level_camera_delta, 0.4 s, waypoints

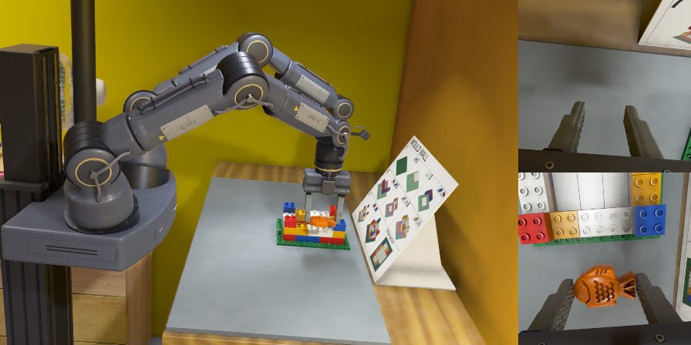R 197 556 1342, 0 100 0, 100 0 0, 64. L 261 566 1678, 0 100 0, -1 0 -100, 41. Base. Camera 666, 2 32 95, 100 -7 0

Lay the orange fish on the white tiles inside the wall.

R491508608500502500497 L500500500
